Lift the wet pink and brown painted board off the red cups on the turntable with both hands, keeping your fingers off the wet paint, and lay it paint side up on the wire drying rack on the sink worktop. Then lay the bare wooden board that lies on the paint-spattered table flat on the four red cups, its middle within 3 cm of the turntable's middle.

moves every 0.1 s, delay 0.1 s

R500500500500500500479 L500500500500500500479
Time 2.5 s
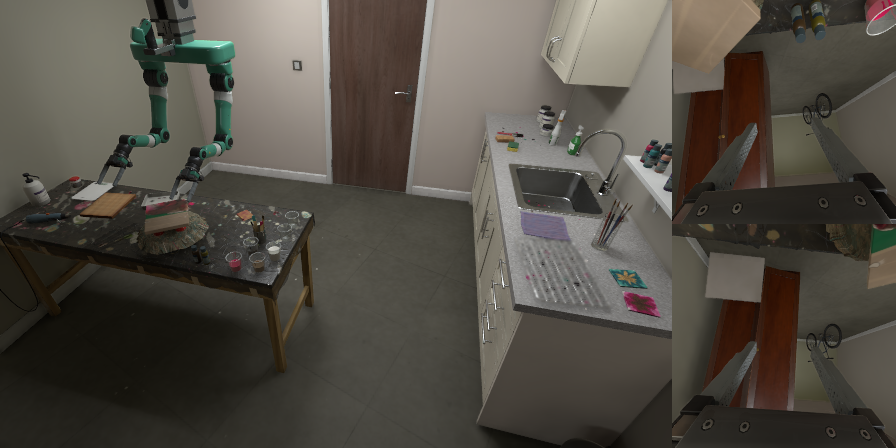C536 R218722641478554419597500474080e247703748 L314729615478554419597500474080e344703723

R494496498498501501500 L497500501499501499500
R485490496495502502500 L491499501499504497500
R472481493491504504500 L483498503498507493500
R460472491487506506500 L476497504496511491500
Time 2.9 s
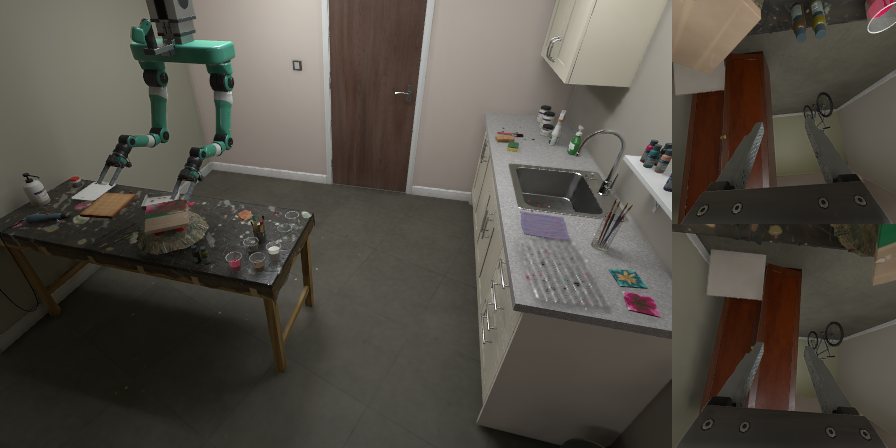C536 R215720640476551417596500473059e247702748 L313729615477554419596498472059e343703724

R447463492483509509500 L469496506495514488500
R438455495480511511500 L463496508493516486500
R432449500479512513500 L459494509493517484500
R429446506478512514500 L457494511492518484500
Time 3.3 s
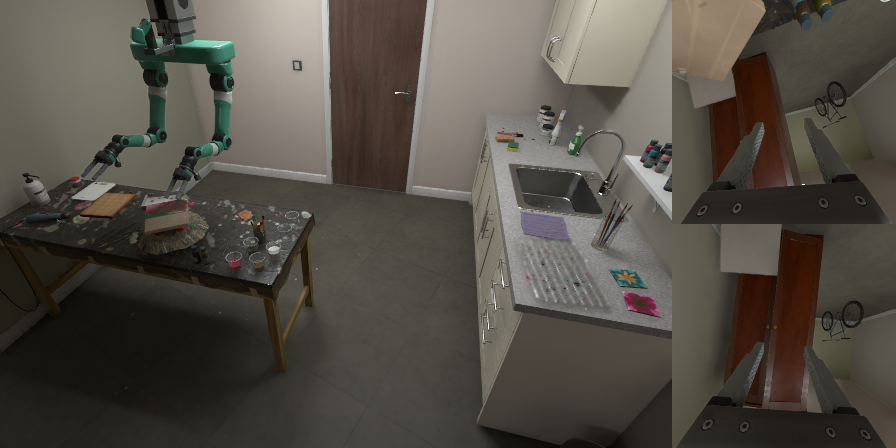C536 R199709637464533412593503464059e244702747 L303727617472553419590484459059e342703723

R430444513478512515500 L457494512492518484500
R431443519478513516500 L457494513491519484500
R434443526479514517500 L457494515491518484500
R436443532480514518500 L458494516490518485500
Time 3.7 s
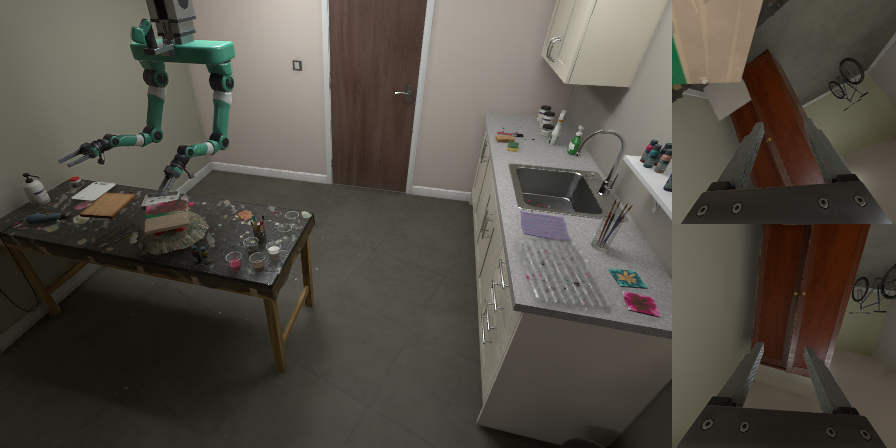C536 R176691641450504414586508450059e239701746 L289725621466551421575464444059e338702723

R440444538481514518500 L458494517490518485500
R444444544481514519500 L458494518490519485500
R449445549482514519500 L458493519489519485500
R453446554482515520500 L459493521489518485500
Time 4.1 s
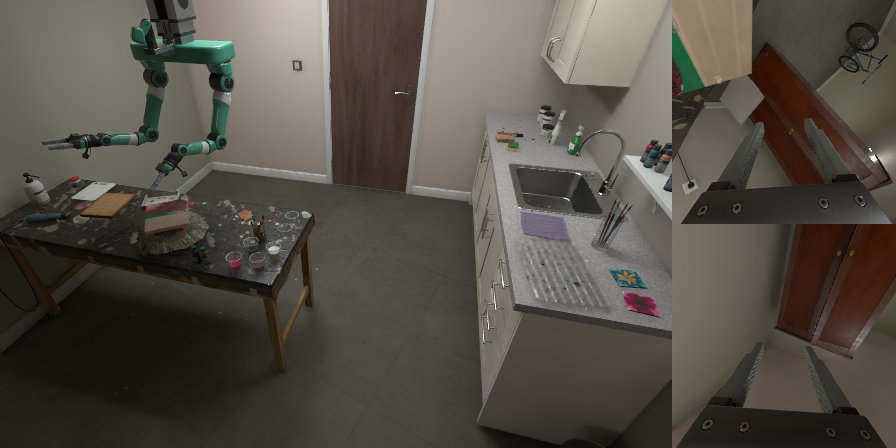C536 R157672653439475424576512436059e233699746 L276723626459549423555446436059e335702724

R457448559483515521500 L459493523489518486500
R461448564484516522500 L459493524488518486500
R469448567487517526500 L458493526488519485500
R479450566492519530500 L457493528486519485500
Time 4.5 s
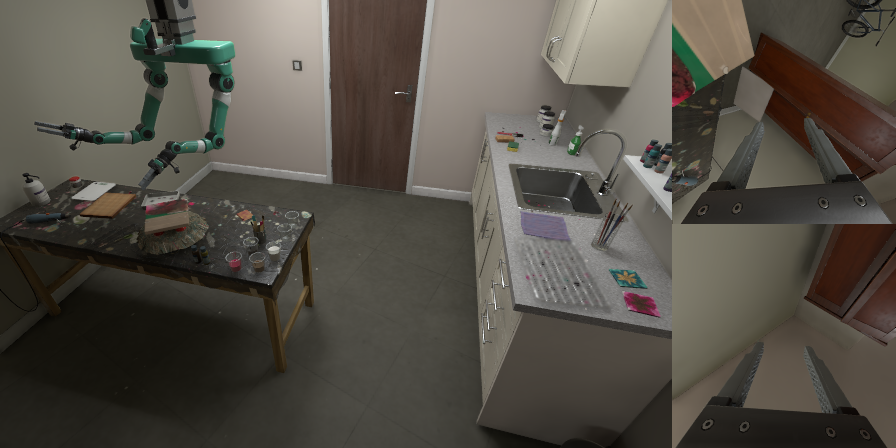C536 R144655671437448442561514422059e228698748 L262721633451547426531430436059e332701725

R491454559498519535500 L457492530486519485500
R502461547504519538500 L459493530486518486500
R512471533510517539500 L462493529487518487500
R519481519516516538500 L465493529487517488500
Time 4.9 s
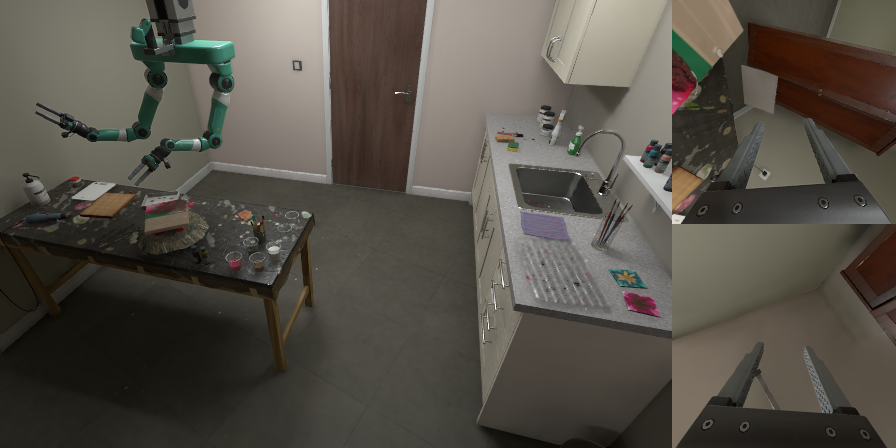C536 R140641690451425455534531412059e222696751 L249719643444544430506418443059e328701726

R523492508520514537500 L467493528487516489500
R524504499523512536500 L469493529488515490500
R523516492526509535500 L470494528488514490500
R522527487529507533500 L471494529488514491500
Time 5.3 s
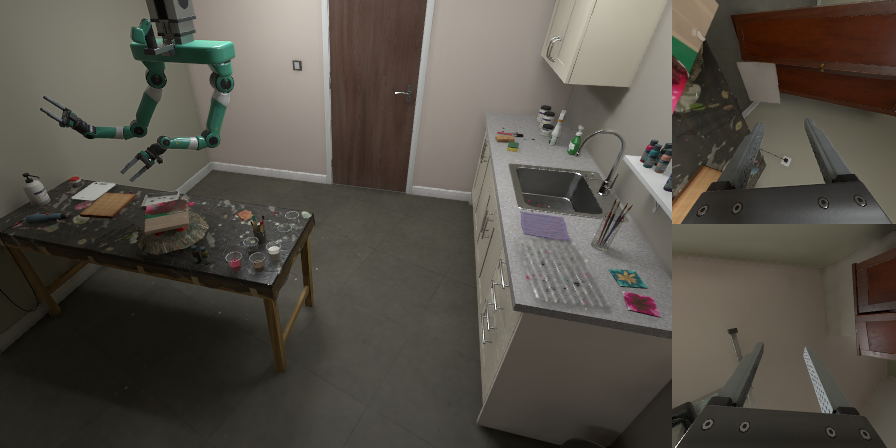C536 R148639693476421443502558419059e217695754 L238717652438542434486411456059e325700728

R519540485532505531500 L472494529488514491500
R515551486535503529500 L473494530487514491500
R511562490537501526500 L474494531487514491500
R507572496539500524500 L474494532487514491500
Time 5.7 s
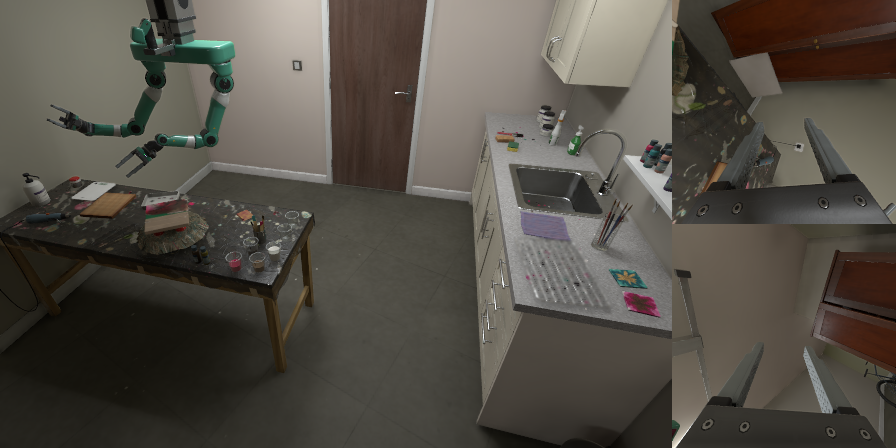C536 R154651688497441420473578444059e213693758 L229715661432540439471408472059e323700730

R504580504540498520500 L474494534487514492500
R501585513541497517500 L474493534486514492500
R500584523539495513500 L476493534486514492500
R500580531537495509500 L478493533486513493500
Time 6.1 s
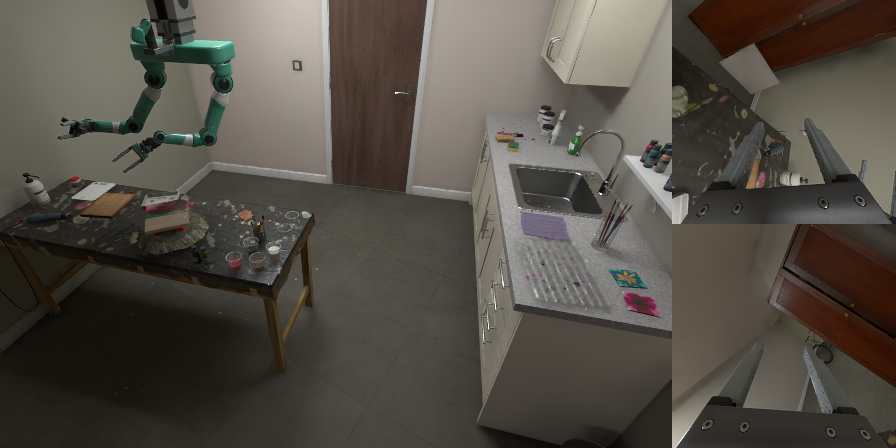C536 R155676690507481402455587479059e209692763 L221713672427538443459409492059e320699732

R501571535533494505500 L480494531488512493500
R502560537529495503500 L482495528489511494500
R503548536524495501500 L485496524490509495500
R504539533519496500500 L488497521492508496500
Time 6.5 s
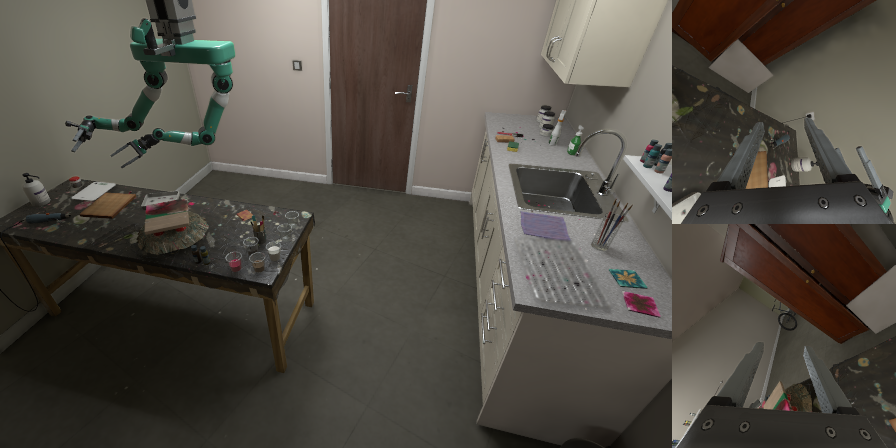C536 R155699701513517402449586508059e206690768 L214711682423537448452413510059e318699734

R505530529515496499500 L491497518493506497500
R504522523511497498500 L492497514495505498500
R504514517508497498500 L495498510496504499500
hold
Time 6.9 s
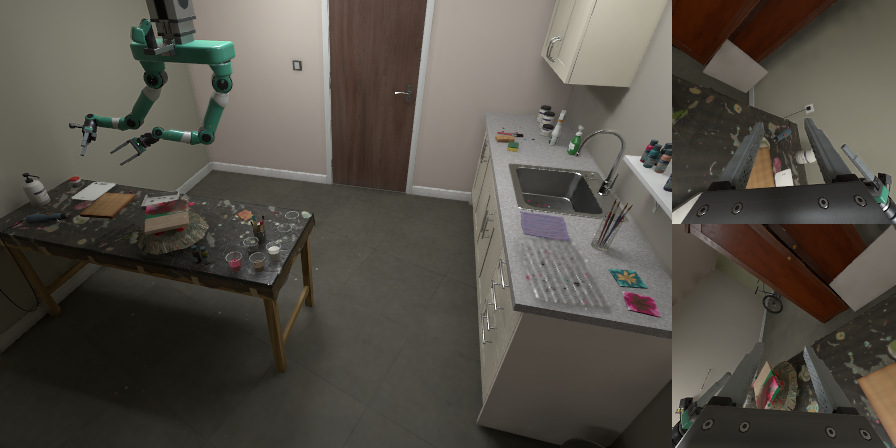C536 R157708710518532407450584520059e205689771 L211710687420535451450416520059e317699736

R501503504
L500500501500500500500
L500500500
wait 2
B500501506
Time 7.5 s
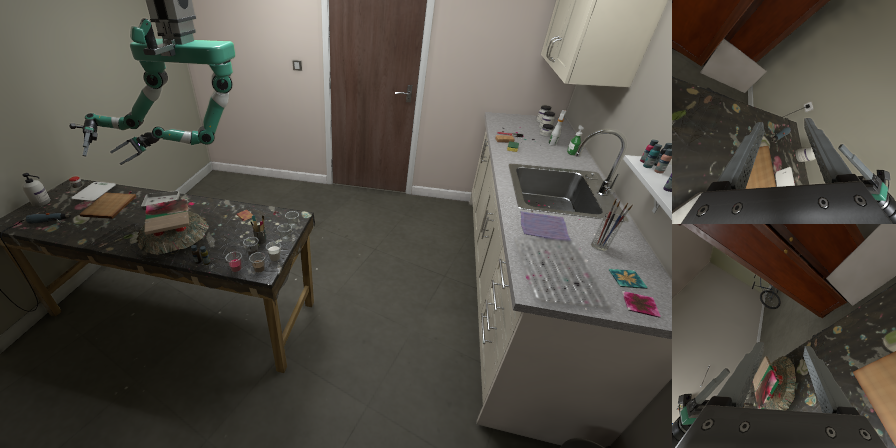C536 R157710712519535408450584521059e204689771 L210710688420535452450416522059e317699736

B500503516
B500506529
B500509541
B500511552
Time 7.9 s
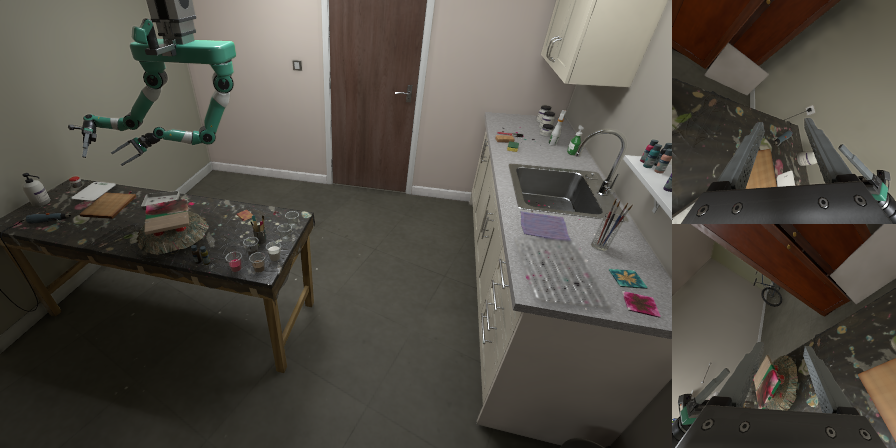C536 R160710706523535409450584519059e205689767 L214710684422535448449416520059e319699737

B500513562
B500514570
B499515576
B499516581
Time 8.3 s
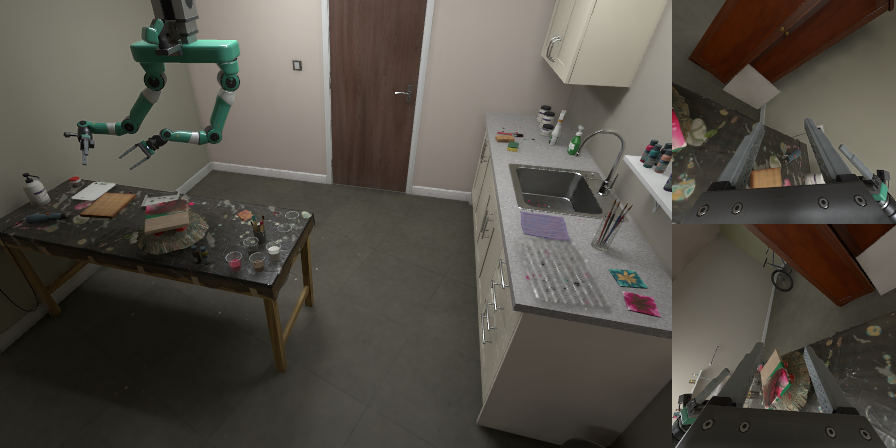C536 R176710682538535414447584511059e210689750 L233710670431535436447416511059e328699739

B499517584
B500517584
B500517583
B499516580
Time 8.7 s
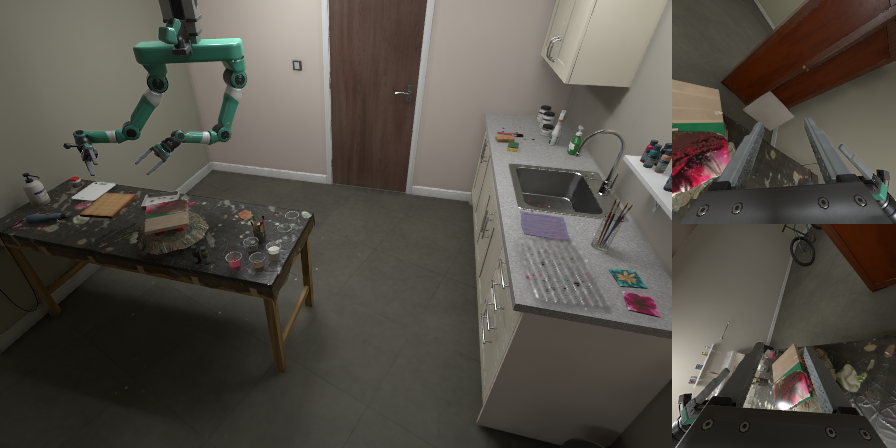C536 R204710653556535425446584498059e221689728 L262710655448535422446416499059e338699744

B499515575
B499514567
B500512559
B500510550
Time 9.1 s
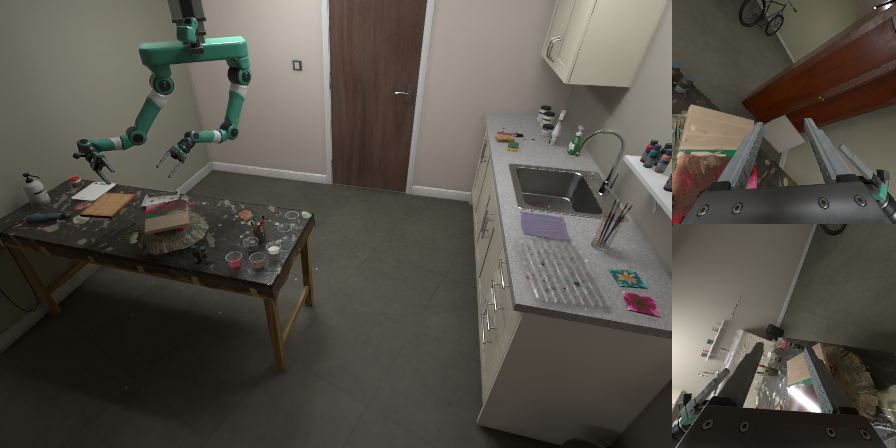C536 R235710634571535439448584487059e236689710 L291710648466535413447416487059e347699751

B500507539
B500505526
B500503514
hold
